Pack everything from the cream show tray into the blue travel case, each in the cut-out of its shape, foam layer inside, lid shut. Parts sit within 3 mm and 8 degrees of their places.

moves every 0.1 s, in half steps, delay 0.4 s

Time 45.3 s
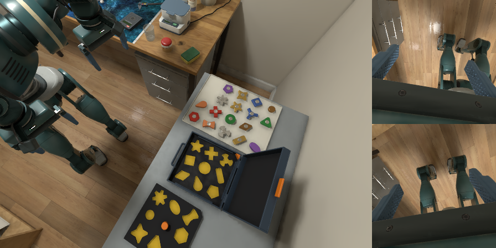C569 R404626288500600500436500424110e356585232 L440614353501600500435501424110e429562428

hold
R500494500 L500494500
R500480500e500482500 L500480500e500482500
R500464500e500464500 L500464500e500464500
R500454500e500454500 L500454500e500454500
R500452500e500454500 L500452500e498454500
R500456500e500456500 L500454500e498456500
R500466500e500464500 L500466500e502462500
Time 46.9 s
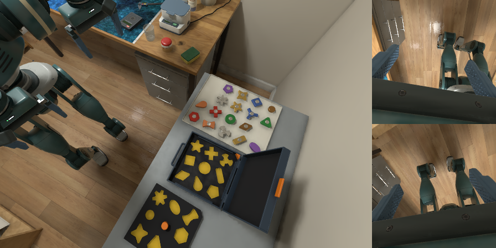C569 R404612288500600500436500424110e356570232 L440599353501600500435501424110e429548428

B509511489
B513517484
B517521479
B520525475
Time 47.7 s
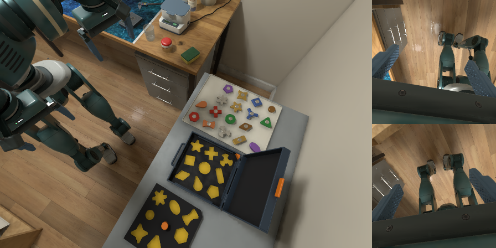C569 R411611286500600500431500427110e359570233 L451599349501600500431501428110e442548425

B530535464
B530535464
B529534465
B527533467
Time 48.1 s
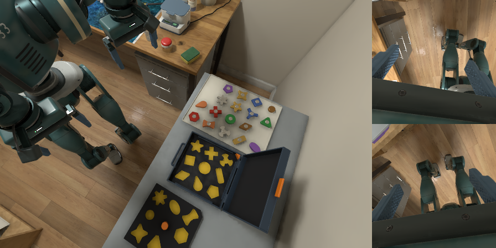C569 R423611282500600500424500434110e366570233 L469599341501600500424501435110e467548417

B525531469
B523528472
B520524475
B517520479
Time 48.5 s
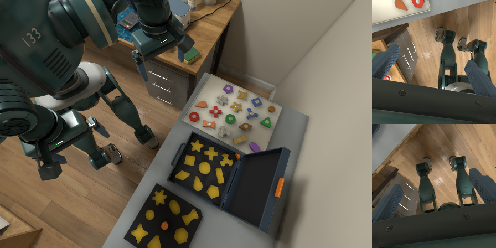C569 R436611276500600500418500443110e374570234 L488599329501600500418501443110e494548405

B513516484
B509511489
B505506494
hold
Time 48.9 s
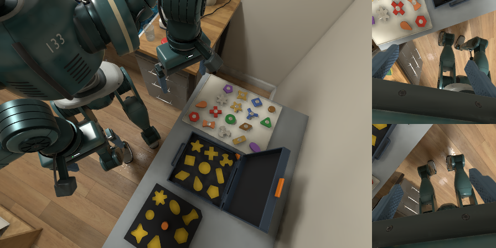C569 R445611270500600500413500450110e380570233 L502599319501600500413501450110e515548393

hold
hold
hold
hold
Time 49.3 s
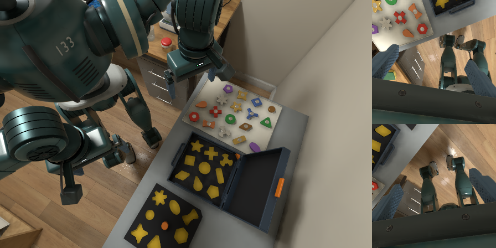C569 R448611268500600500412500453110e383570233 L506599315501600500412501453110e523548388

hold
L496500499499498504500
L491502496496492507500
L485502493495486513500e500506508
L478502489491480521500e500508510
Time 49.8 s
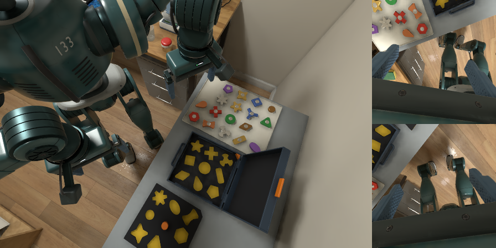C569 R448611268500600500412500453110e382570233 L506599315501600500412501453110e523548388

L472500486490474526500e501514513
L465496482491468533500e505520513
L461492475489462541500e505524515
L458484470489456549500e504526519
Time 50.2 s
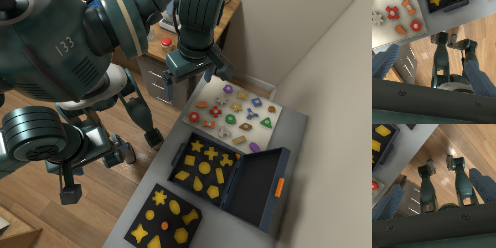C569 R448611268500600500412500453110e383570233 L503600314493600496416492446110e523549389

L456474466490452555500e506534520
L456464457492448562500e507536516
L460452452496444571500e509542514
L469440446502442580500e511544517
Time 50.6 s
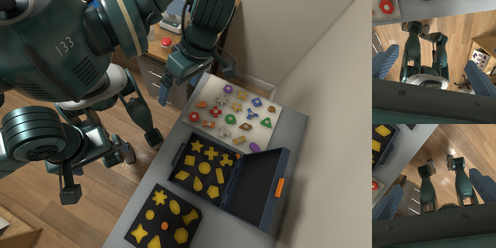C569 R448611268500600500412500453110e383570233 L495598309469594483438467429110e524553392

L482428443507440590500e510546510
L499420440513442597500
L516416438519444607500e512552503
L535418436526448614500e513554497
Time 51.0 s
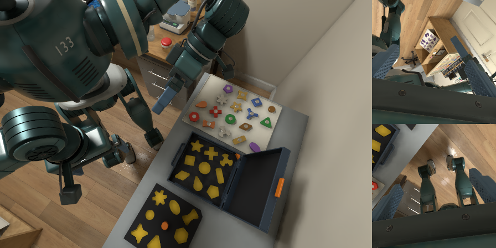C569 R448611268500600500412500453110e383570233 L486590300439569460494446416110e525560395

L554424434532454622500e515552489
L573438432539460630500e517550481
L585458431542466634500e517548477
L587478433544474635500e514546472
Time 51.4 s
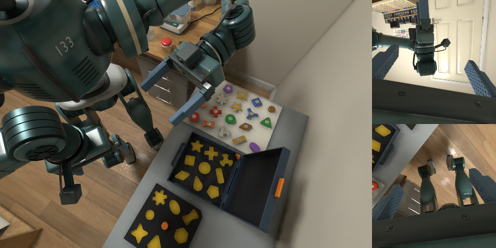C569 R448611268500600500412500453110e383570233 L487572286427521435562480424110e528570397

L582498436544482631500e515540469
Re500496502 L573514439544488623500e514530466
L562526444542492616500e514524466
L549532447544494616500e514518464
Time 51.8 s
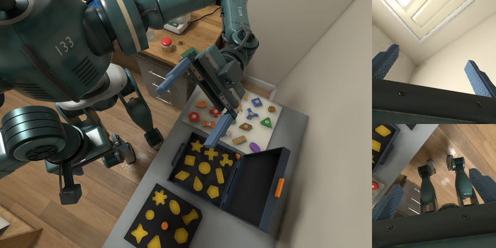C569 R448611268500600500412500453110e383570233 L503560272450479416556566451110e531581393

L531540454544498606500e512508466
L515542462544500596500
L498542471543504590500
L479546477544506586500
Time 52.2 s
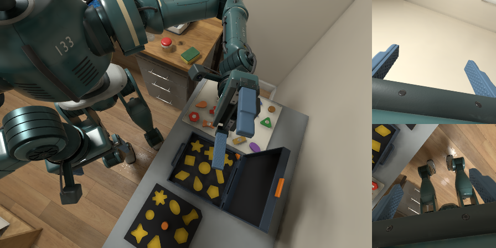C569 R448611268500600500412500453110e382570233 L518563259480476405478596481110e534589387

L465548482549508583500e509492469
L451552491556510580500e507486467
L436558504563510578500e507486469
L431570517573508570500e507484467
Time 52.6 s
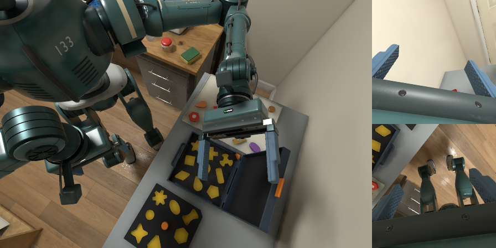C569 R448611268500600500412500453110e382570233 L520572251487498401419558509110e536590379

L438572531576504554500e505480466
Re500500500 L453572543574500537500e504480472
L475570550569494520500e501480478
L494566554566490507500e500478480
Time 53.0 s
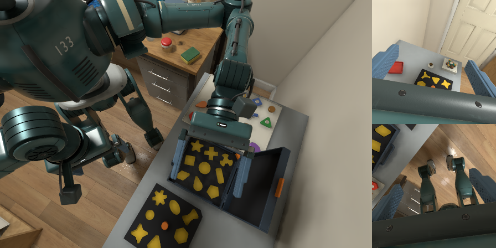C569 R448611268500600500412500453110e382570233 L508585250472529408404492527110e538588373

L510560556562486499500
L520552556557484494500
L529544556552482489500
L533536555546480486500e499482487
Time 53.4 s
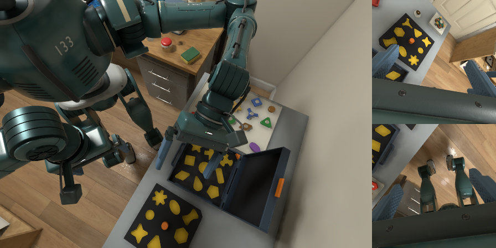C569 R448611268500600500412500453110e382570233 L500601259462564433410457509110e538584367

L536530551543480483500e499480487
L536520549537480482500e498482489
L535514545533482483500
L532508540528484484500
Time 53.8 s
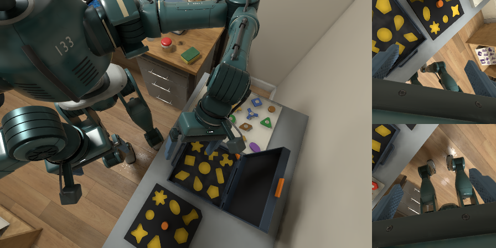C569 R448611268500600500412500453110e382570233 L504612271473588461409463480110e539581364

L527504535523484487500
L524502530519486488500
L519502525517488489500
L514500520514492491500
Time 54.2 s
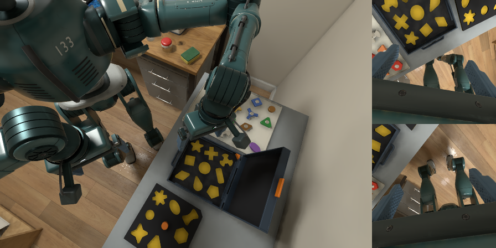C569 R448611268500600500412500453110e382570233 L512616281488598484411483459110e538577362

L511498513510494494500
L507498506
L502500502
hold
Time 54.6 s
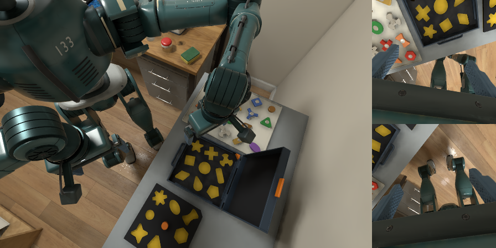C569 R448611268500600500412500453110e382570233 L517617287498600497415496448110e538576361

hold
hold
L514528509498496500460
L530560521496492499460
L541580530498492500460
